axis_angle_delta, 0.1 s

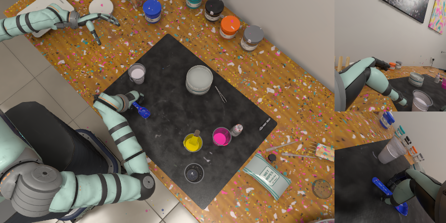R 456 -123 776, 0 -9 -100, 100 2 0, 26, tips 12 20 104, 18 59 106, 3 59 105. L 549 100 936, 10 -89 -45, -96 3 -27, 81, tips 13 10 103, 18 -89 104, 3 -89 105. Camera 305 -476 1808, 21 22 -95, 72 -70 -1

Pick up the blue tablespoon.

right position: 0.0 0.1 -0.3; rotation: 0.84 -0.48 0.27 0.2; gripper: 2.6; thumb: 0.0 0.0 0.0; middle: 0.0 0.0 -0.1
left position: 0.0 0.0 0.0
